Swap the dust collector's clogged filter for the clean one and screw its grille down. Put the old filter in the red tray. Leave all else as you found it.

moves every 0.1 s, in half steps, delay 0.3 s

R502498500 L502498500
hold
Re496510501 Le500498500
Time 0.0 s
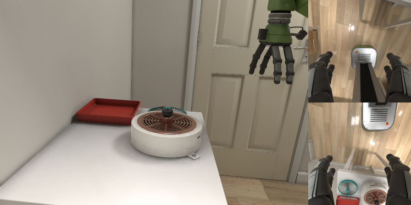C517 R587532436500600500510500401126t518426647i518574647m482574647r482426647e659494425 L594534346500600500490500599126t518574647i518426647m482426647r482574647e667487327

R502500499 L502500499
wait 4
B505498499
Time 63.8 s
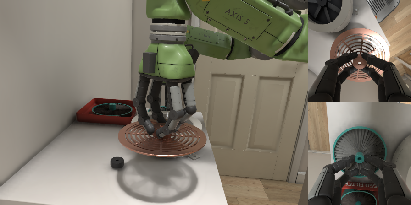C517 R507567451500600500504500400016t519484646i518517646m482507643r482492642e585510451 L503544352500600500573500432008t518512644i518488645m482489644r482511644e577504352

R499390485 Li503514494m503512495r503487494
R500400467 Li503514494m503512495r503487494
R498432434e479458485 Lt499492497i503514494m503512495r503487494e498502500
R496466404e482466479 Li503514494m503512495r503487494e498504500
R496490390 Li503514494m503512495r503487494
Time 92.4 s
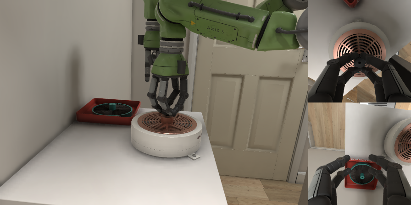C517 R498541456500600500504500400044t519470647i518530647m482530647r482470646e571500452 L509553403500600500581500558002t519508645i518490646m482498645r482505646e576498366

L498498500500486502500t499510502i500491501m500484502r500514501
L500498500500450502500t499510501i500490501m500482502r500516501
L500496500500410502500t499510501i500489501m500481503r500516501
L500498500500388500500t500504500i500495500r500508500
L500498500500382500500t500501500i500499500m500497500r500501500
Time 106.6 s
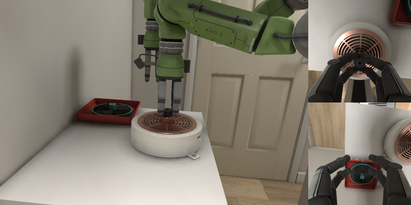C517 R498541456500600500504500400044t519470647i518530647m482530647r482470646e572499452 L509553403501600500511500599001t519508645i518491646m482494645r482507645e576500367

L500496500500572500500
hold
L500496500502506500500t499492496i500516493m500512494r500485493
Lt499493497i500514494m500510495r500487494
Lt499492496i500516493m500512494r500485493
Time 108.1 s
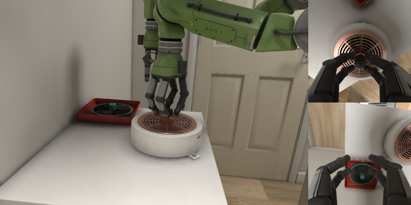C517 R497541456500600500504500400044t519470647i518530647m482530647r482470646e572499452 L508553403500600500564500577024t518521646i518480647m482480647r482520646e576498367

L502498499498384500500
L502500499500384500500r500499500
L502498499500384502500
L502498499500382500500
L502498499500382500500
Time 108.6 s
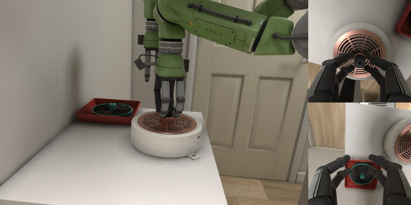C517 R497541456500600500504500400044t519470647i518530647m482530647r482470646e572499452 L508553403500600500469500595023t518520647i518480647m482480647r482520646e576501367

L500498498500384500500
L502500499500384500500
L502500500500384500500
L502498500500384500500
L502498499500384500500
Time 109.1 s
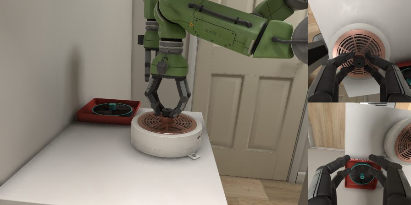C517 R498541456500600500504500400044t519470647i518530647m482530647r482470646e572499452 L508553403500600500402500522023t518520647i518480647m482480647r482520646e575503367

L502498499500382500500
L502500499500382500500
L502500499500384500500
L502500499500384500500
L500498500500384500500
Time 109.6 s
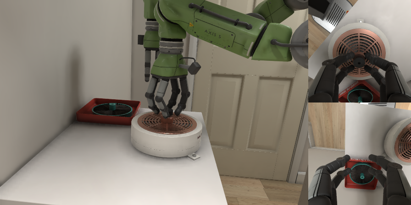C517 R498541456500600500504500400044t519470647i518530647m482530647r482470646e572499452 L508553403500600500431500428023t518520647i518480647m482480647r482520646e575505367

L502498499500384500500
L502498499500384500500
L502498499500382500500
L500498500500382500500
L502498499500384500500
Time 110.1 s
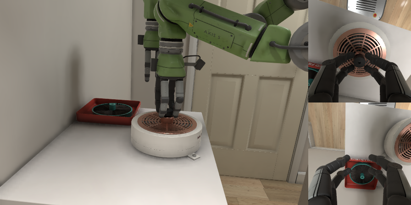C517 R497541456500600500504500400044t519470647i518530647m482530647r482470646e572499452 L508553403500600500526500403023t518520647i518480647m482480647r482520646e575506367

L502500499500384500500
L502500499500384500500
L502498499500390500500
L502498499500428502500
hold
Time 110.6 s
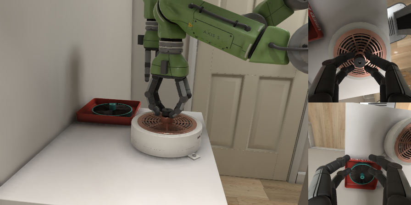C517 R497541456500600500504500400044t519470647i518530647m482530647r482470646e572499452 L508553403500600500596499472023t518520647i518480647m482480647r482520646e575507367

L502500499500496500500
hold
Lt500497500i500503500m500503500r500498500
L502498499500502500500t500495500i500505500m500505500r500496500
L502498499500504500500t500495500i500505500m500505500r500496500
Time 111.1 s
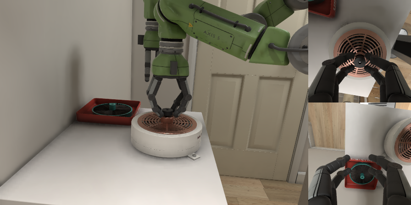C517 R498541456500600500504500400044t519470647i518530647m482530647r482470646e572499452 L508553403500600500599500514023t518520647i518480647m482480647r482520646e575507367

L502498499500506500500t500495500i500505500m500505500r500496500
L502498499500506500500t500495500i500505500m500505500r500496500
L500498498500506500500t500495500i500505500m500505500r500496500
L500498500502514500500t500501500i500505500m500505500r500496500
L500498500502550500500i500501500m500506500r500496501
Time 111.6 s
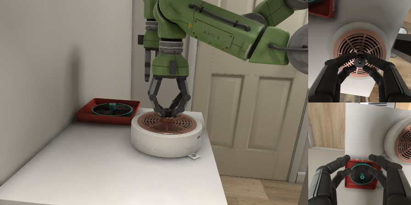C517 R498541456500600500504500400044t519470647i518530647m482530647r482470646e572499452 L508553403501600500599500511012t518514647i518486647m482485647r482515646e575507367

L502498499500588500500m500506499r500496500
L502498499500610500500m500506500r500500499
L502500499500616500500t500489496i500516493m500511495r500488494
L502500499500616500500t500480491i500530484m500521488r500476487
L504498499500616500500t500475486i500536477m500530478r500468480
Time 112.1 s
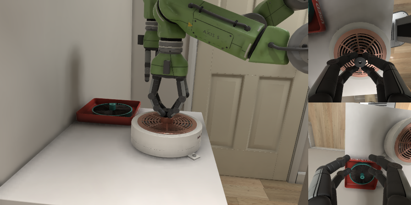C517 R497541456500600500504500400044t519470647i518530647m482530647r482470646e572499452 L508553403501600500595499469011t518514647i518487648m482493647r482511647e575507367

L502498499502616500500t499478487i500534478r500470481
L502496499502618500500t499480489i500534479
L503496497500618500500t498482490i500532480m500529480
L503496497500616500500
L501496496500616500500
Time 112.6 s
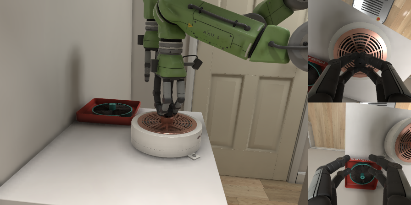C517 R497541456500600500504500400044t519470647i518530647m482530647r482470646e572499452 L508553403500600500523500403000t520506644i518493645m482497645r482507644e575506367

L501496496500616500500
L501496496500616502500
L501496496500616502500
L499496496500616500500
L499496496500616500500
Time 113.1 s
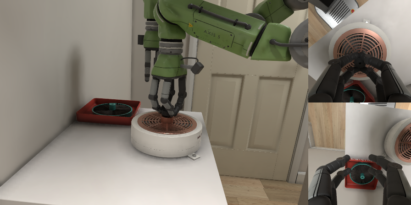C517 R498541456500600500504500400044t519470647i518530647m482530647r482470646e572499452 L509553403501600500428500430000t520505644i518492646m482497645r482507644e575504367

L499496496500616500500
L499496496500618502500
L499496496501618502500
L499496498502616500500
L499496498500616500500
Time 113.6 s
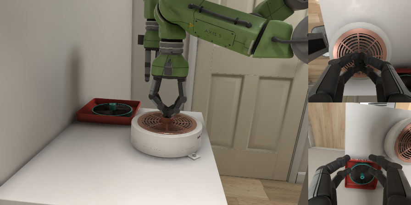C517 R498541456500600500504500400044t519470647i518530647m482530647r482470646e572499452 L509554403501600500403501525000t520505644i518493646m482497645r482507644e575503367

L499496498500616502500
L499496498501616502500
L498496500502616500500
L498496500500616500500
L498496500500618500500t498485492i500530482m500526483r500473484
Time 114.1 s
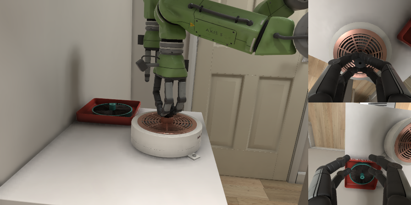C517 R498541456500600500504500400044t519470647i518530647m482530647r482470646e572499452 L509554403500600499471501596000t520505644i518492646m482497645r482507644e576500367

L500496500502618500500t498488493i500528484m500521486r500475486
L500496502502610500500t498490494i500530482m500522485r500472484
L501496502502572500500t498488493i500534478m500525482r500468480
L501496502500530500500
Lr500466479
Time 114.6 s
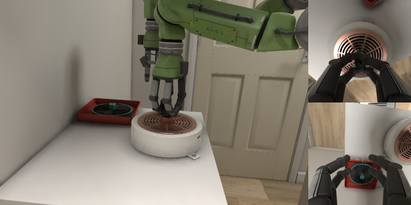C517 R497541456500600500504500400044t519470647i518530647m482530647r482470646e572499452 L508554402500600500566500575000t520499641i518493646m482502643r482508645e576498366

hold
Lt499489494m500523483
Lt499500499i500522486m500510492r500479488
Lt498522505i500494498m500482503r500506499
Lt498535506i500473500m500462504r500527501
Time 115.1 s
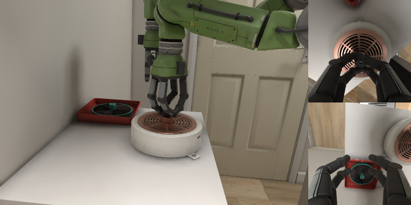C517 R498541456500600500504500400044t519470647i518530647m482530647r482470646e572499452 L508553402500600500581500559000t521498641i518491647m482503643r482509646e576497366

Lt498536507i500471500m500457504r500529501
Lt498543505m500460502r500529500
Lt499516500m500485500r500513499
Lt499503500m500498500r500503500
Li500499500r500498500
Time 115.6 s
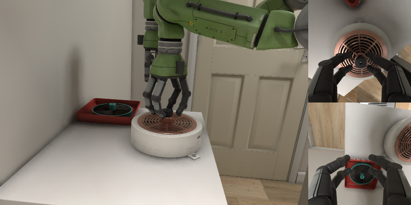C517 R497541456500600500504500400044t519470647i518530647m482530647r482470646e572499452 L508553403500600500581500559046t519531647i518468647m482468647r482532647e576497367

Lt500496500
hold
L502498499r500499500
L504492499
L504474499500498500500
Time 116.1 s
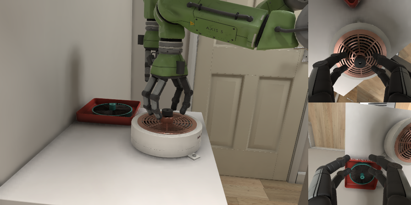C517 R497541456500600500504500400044t519470647i518530647m482530647r482470646e572499452 L508553403500600500581500559060t518539647i518462646m482461647r482539646e576497367

L502454499500488500500
L498438493500454500500
L496438481500420500500
L488456450500406500500
L477478416500410500500
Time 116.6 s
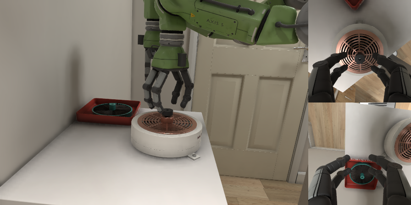C517 R498541456500600500504500400044t519470647i518530647m482530647r482470646e572499452 L508547403500600500577500564060t518538647i518462646m482461647r482538647e576495367

L472490394500416500500
L470494388498420500500
L470496388498422500500
Re498498500 L470496388498422500500e478510470
L472498388498420500500
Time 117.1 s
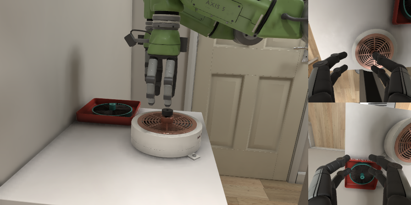C517 R497541456500600500504500400044t519470647i518530647m482530647r482470646e572499452 L503539385500600501510499600060t518538647i518462646m482461647r482538647e574494362

L471496392498422501500
L477496410498436501500
L483496434500454500500
L492498465500476500500
L499498487
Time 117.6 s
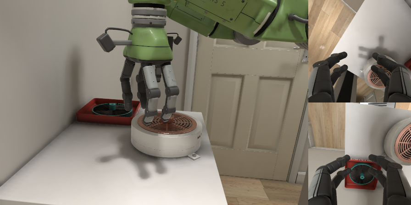C517 R498541456500600500504500400044t519470647i518530647m482530647r482470646e572499452 L495538357500600500444500583060t518538647i518462646m482461647r482538647e569496354

L504500501498500501500
L503498503
hold
hold
hold
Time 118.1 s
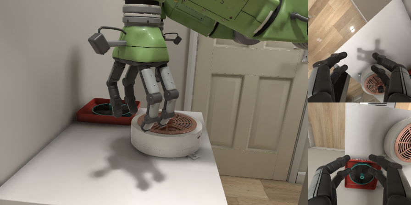C517 R498541456500600500504500400044t519470647i518530647m482530647r482470646e572499452 L493538351500600500431500573060t518538647i518462646m482461647r482538647e567496351

hold
hold
hold
hold
hold
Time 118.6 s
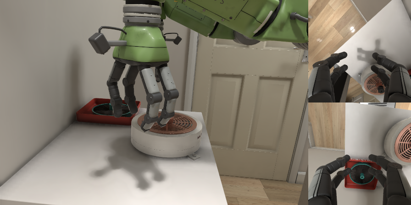C517 R497541456500600500504500400044t519470647i518530647m482530647r482470646e572499452 L493538351500600500432500573060t518538647i518462646m482461647r482538647e567496352

hold
hold
hold
hold
hold
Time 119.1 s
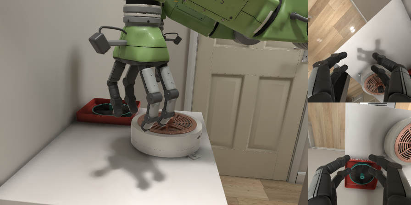C517 R498541456500600500504500400044t519470647i518530647m482530647r482470646e572499452 L493538351500600500432500573060t518538647i518462646m482461647r482538647e567496352

done
